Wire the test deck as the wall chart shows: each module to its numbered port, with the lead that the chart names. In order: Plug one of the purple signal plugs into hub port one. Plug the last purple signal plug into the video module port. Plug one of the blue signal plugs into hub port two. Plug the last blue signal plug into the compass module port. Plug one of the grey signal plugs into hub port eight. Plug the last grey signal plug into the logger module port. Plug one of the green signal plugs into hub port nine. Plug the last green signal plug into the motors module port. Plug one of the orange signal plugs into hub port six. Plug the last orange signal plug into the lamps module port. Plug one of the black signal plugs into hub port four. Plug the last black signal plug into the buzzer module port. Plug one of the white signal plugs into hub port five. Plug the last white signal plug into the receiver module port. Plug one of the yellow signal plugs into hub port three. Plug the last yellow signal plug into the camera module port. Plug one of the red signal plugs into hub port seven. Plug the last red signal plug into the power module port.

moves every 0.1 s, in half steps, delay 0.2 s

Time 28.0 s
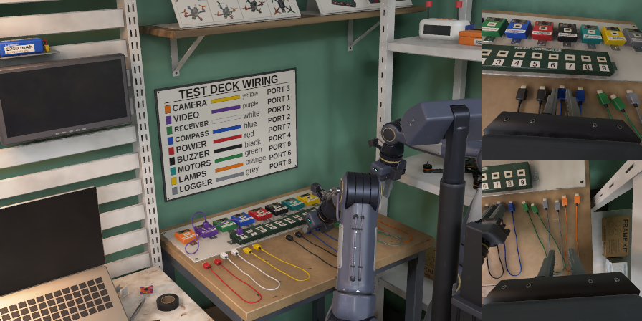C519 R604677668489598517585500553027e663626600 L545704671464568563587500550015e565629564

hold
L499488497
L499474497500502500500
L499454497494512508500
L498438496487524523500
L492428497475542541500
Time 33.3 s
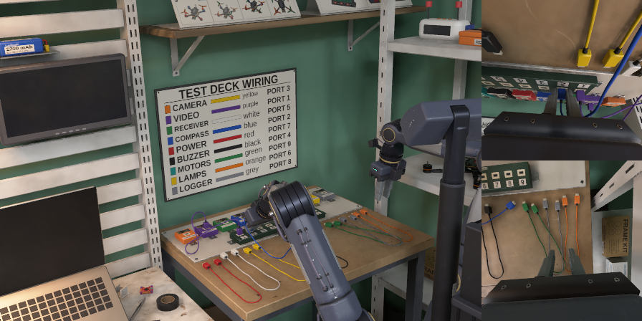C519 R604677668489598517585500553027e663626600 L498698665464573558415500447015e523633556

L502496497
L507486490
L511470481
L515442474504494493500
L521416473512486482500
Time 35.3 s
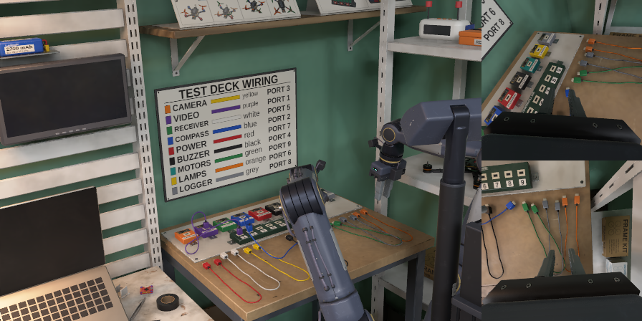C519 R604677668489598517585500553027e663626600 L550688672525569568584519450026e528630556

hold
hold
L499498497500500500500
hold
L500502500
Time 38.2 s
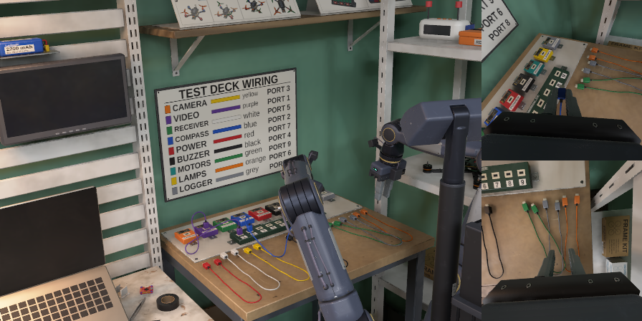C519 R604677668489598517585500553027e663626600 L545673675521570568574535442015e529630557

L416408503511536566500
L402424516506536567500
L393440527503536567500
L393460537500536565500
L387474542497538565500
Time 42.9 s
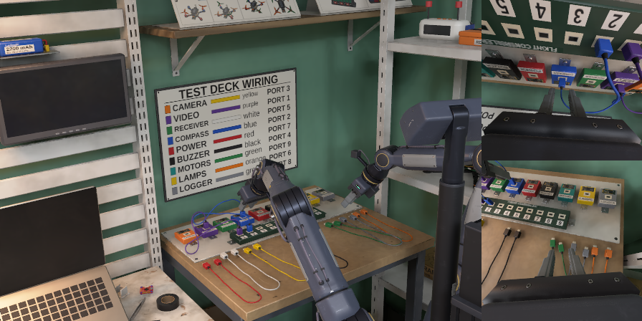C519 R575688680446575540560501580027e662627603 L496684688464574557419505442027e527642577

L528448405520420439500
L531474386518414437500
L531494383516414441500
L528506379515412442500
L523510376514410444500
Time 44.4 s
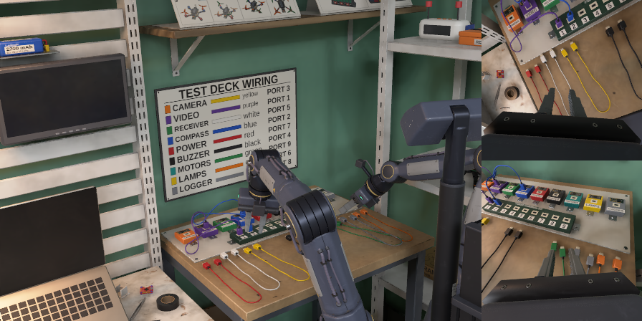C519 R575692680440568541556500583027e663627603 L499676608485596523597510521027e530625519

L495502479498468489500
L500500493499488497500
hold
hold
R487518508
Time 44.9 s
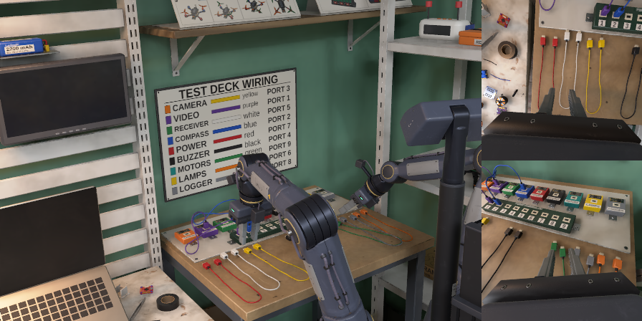C519 R575692680440569541557500582027e663627603 L496677601489598518584500554027e530626517

R473540518499500497500
R474560516
R487560508498500499500
R499538502
hold
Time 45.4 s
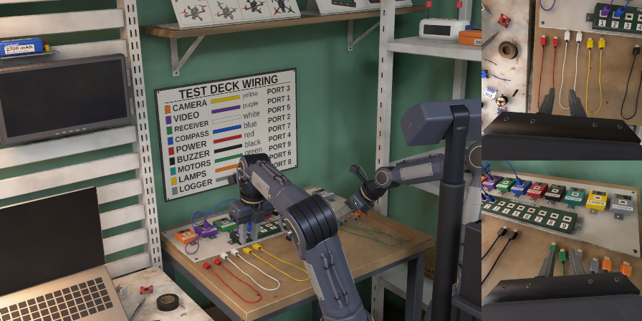C519 R571701683441570541556500583027e659629612 L496677601489598518584500553027e530626517

hold
R501498498500500500473
hold
hold
hold
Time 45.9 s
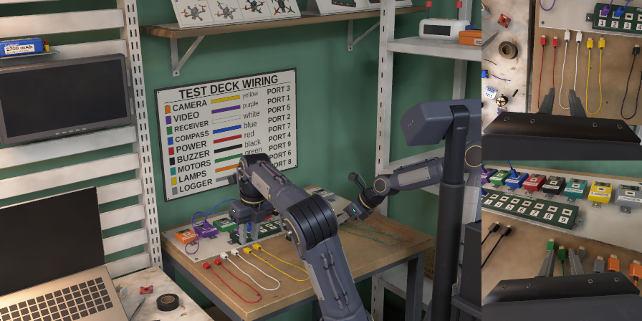C519 R571704683441570540556500583023e658629613 L496677601489598518585500553027e530626517

hold
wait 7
R502488501500504500500
R504474501500510500500
R520458499502520501500
R540454498502526501500
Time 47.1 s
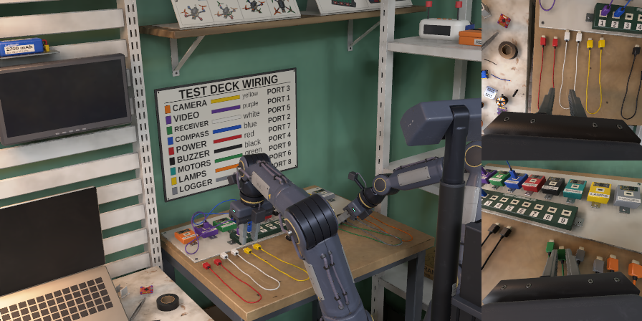C519 R571702683442570542559500581015e658628611 L496677601489598518585500553027e530626517

R563470499502530501500
R575496500502530501500
R562522501502530501500
R539538500500530500500
R517540500500524500500
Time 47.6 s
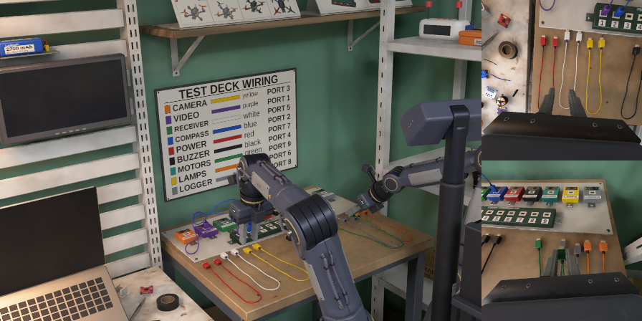C519 R585698684454568556577500564015e663626600 L496677601489598518585500553027e530625517

R507528497502516501510
R502512497502508501505
R501502498
hold
hold
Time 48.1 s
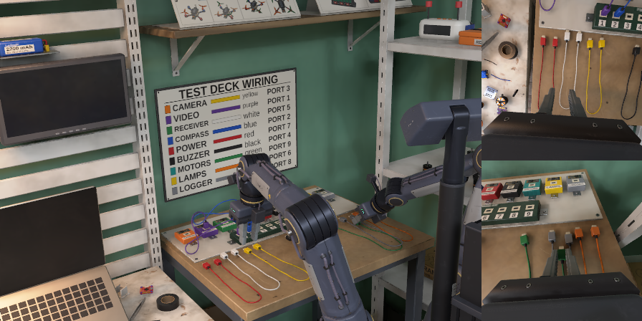C519 R587704683461568562584500553015e662626602 L496677601489598518585500553027e530625517

hold
hold
hold
R500462500500498500507
R494432501500496500500
R472430505500496500500
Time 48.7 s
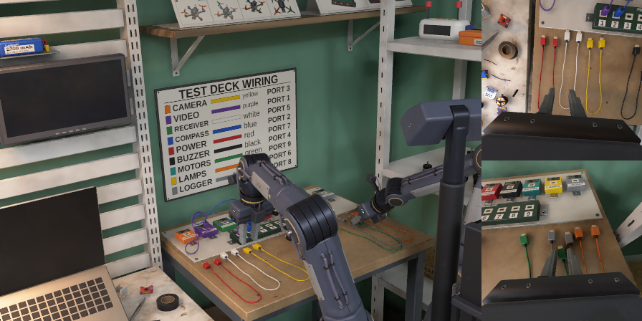C519 R587704684461568562584500554020e663626601 L496677601489598518585500553027e530626517

R451454512500494500500
R459478511
R485492504
hold
L501498498
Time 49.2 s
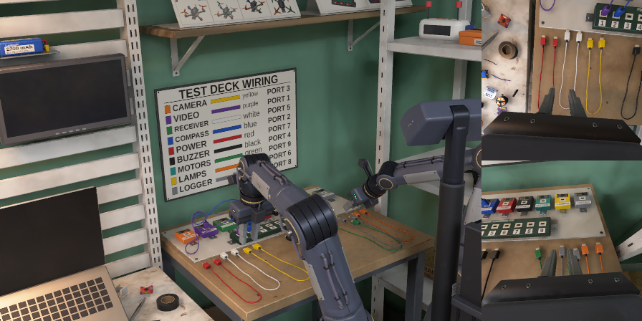C519 R580692686459568560582500557020e661626603 L496677601489598518585500553027e530626517

hold
hold
R491520513498504499500
R481544528497508498500
R482562527498508499500
R492560512500506500500
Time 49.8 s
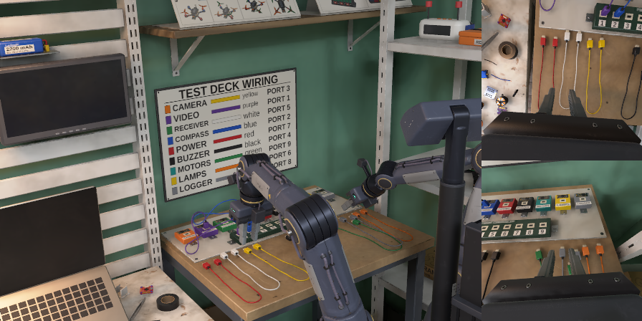C519 R579694688460569561583500555027e658627607 L496677601489598518585500553027e530625517

R500542500
hold
hold
R501498498500500500473
hold
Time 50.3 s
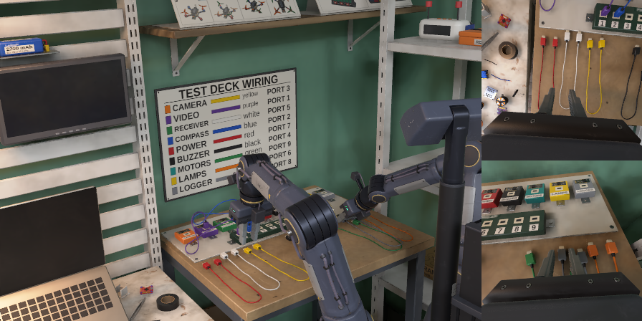C519 R577704690462569561585500552027e653627611 L496677601489598518585500553027e530625517

hold
hold
hold
hold
hold
hold
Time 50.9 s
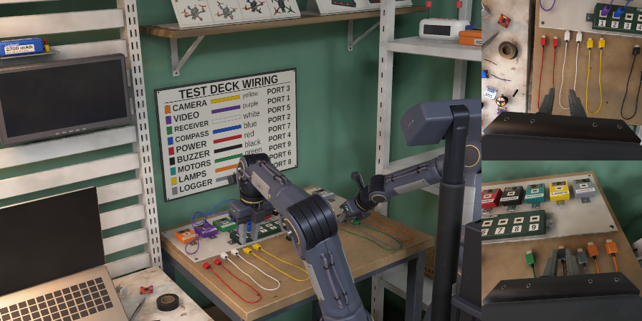C519 R577705690462569561585500552015e653627611 L496677601489598518585500553027e530625517

R503490499
R503480499501498498500
R500464500507488490500
R498452499513476477500
R500442500522456460500
R498438499532438445500
R493440500537426438500
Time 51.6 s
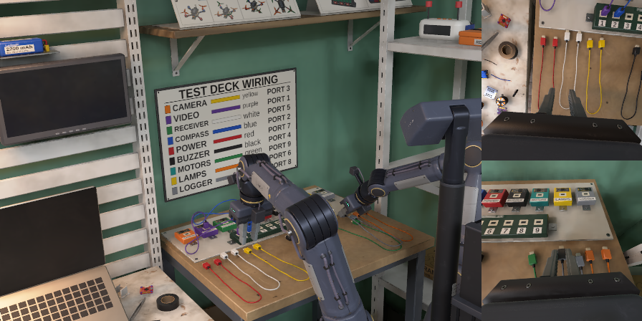C519 R577697690463570561578488561015e656627609 L496677601489598518585500553027e530625517

R486442500538426436500
R473448501538424434500
R460458499538424434500
R448472501539424435500
R443482502541424436500
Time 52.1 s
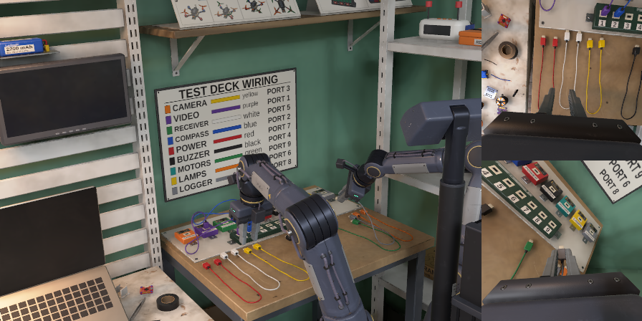C519 R573683691463571560509439579015e656627610 L496677601489598518585500553027e530625517

R441492501538424436500
R443496502538424436500
R440500503538422436500
R443504502537422438500
R453516502536424440500
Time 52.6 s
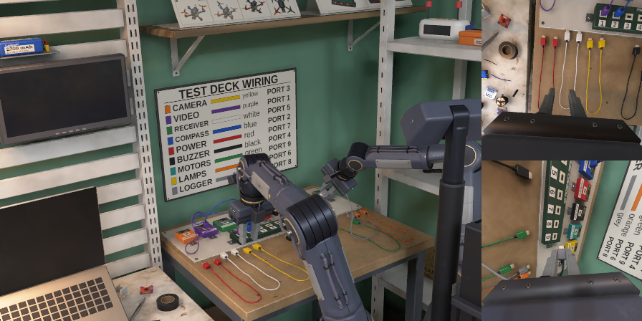C519 R558680692464572559429437533015e647630620 L496677601489598518585500553027e530625517

R461528505539424439500
R472532513538426441500e479522539
R479530520532432445500
R489520519522454464500
R492510512512476482500
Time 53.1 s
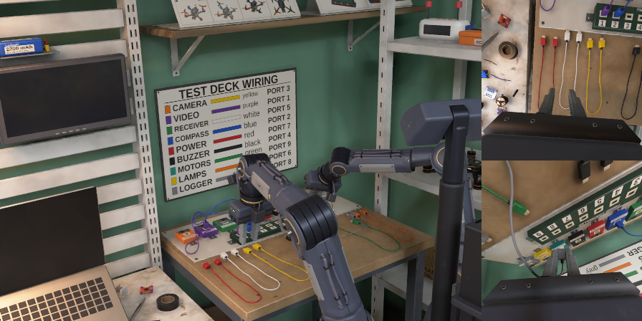C519 R547686694464573558409485462015e640635630 L496677601489598518585500553027e530625517

R497502505
R500500500501498498500
hold
hold
hold
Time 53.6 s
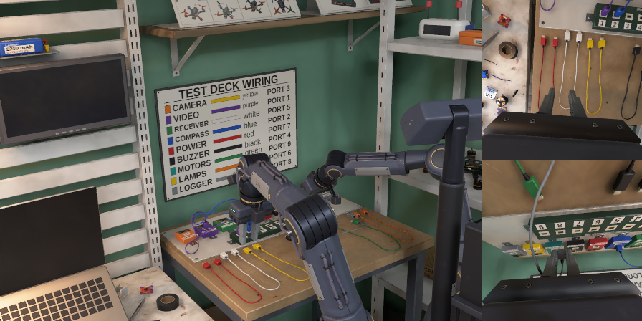C519 R546688696464573558415500447015e638637631 L496677601489598518585500553027e530625517

R502512497500498500500
R503526492
R503534492
R501528496
R501522498
R503518499
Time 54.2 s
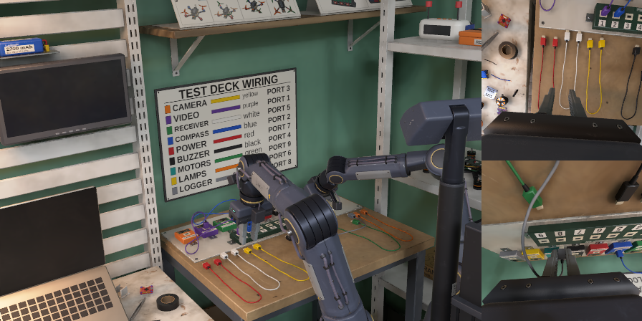C519 R546694695463573558416500446015e639637632 L496677601489598518585500553027e530625517

R503516499
R501516498
R501520498
R501524498
R501526498
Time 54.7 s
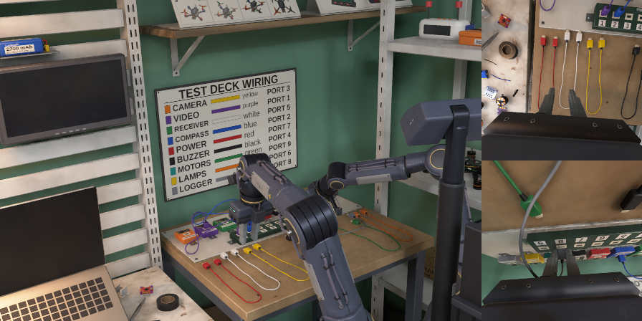C519 R546697695463572558416500446015e638637632 L496677601489598518585500553027e530625517

R501524498
hold
hold
R503512499
R503504499495500497511
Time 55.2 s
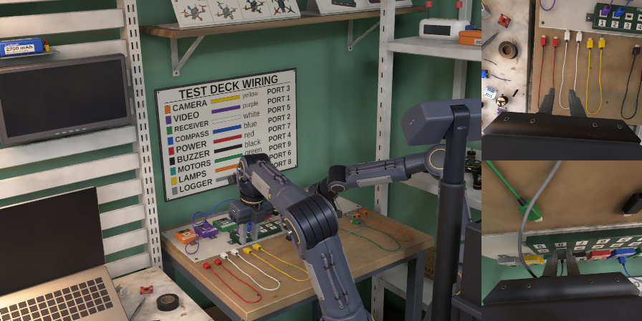C519 R546698695462571559416500446015e638637632 L496677601489598518585500553027e530625517

R501502498
hold
hold
hold
hold
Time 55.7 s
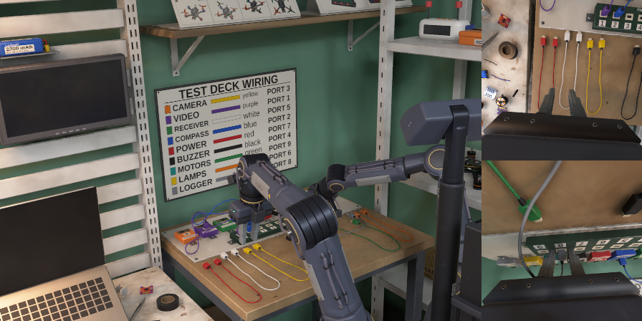C519 R546699695463573558416500446026e638637632 L496677601489598518585500553027e530625517

R503496499
R506490494
R509480487
R513460477499504502500
R515442474496510509500
R514428476486530524500
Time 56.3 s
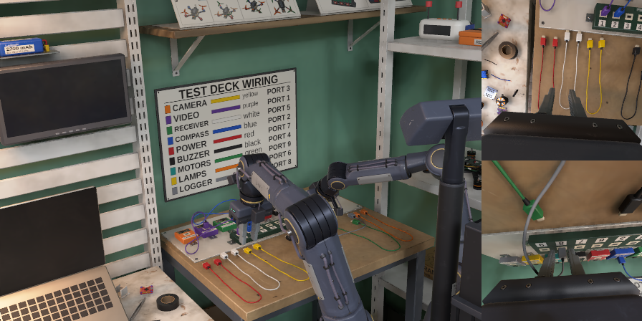C519 R547695693464573558415500447026e640636630 L496677601489598518585500553027e530625517

R514426483475550541500
R523428491469564554500
R538434497465572559500
R557450502463574562500
R570466504462574564500
